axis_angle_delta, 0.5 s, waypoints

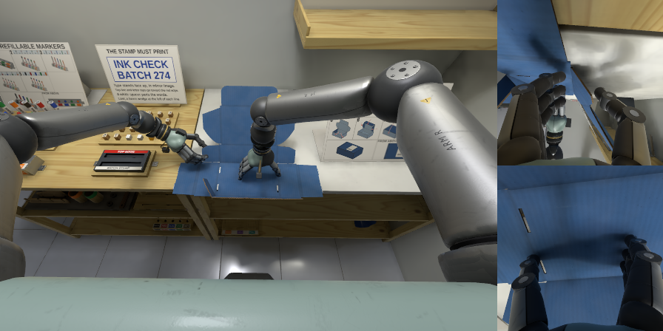R 545 -36 17, 1 0 -100, 3 100 0, 126, tips 0 -75 145, 23 74 146, 0 74 147, -23 74 146. L 624 192 47, -1 -74 -67, 100 -1 1, 45, tips 0 32 145, 23 -30 147, 0 -31 147, -23 -30 147. Base. Head 1 55. Camera 127 2 670, 57 1 -82, 1 -100 0

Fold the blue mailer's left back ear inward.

right position: -0.4 0.0 -1.0; rotation: 0.14 0.79 0.60 0.5; gripper: 11.7; thumb: 0.0 0.7 0.2; index: 0.0 -0.5 0.1; middle: 0.0 -0.3 0.1; ring: 0.0 -0.1 0.0
left position: -5.7 -4.1 -0.1; rotation: 0.07 -0.38 0.92 0.2; gripper: 4.5; thumb: 0.0 0.0 0.0; index: 0.0 0.0 0.0; middle: 0.0 0.1 0.0; ring: 0.0 0.0 0.0
base: 0.0 0.0 0.0
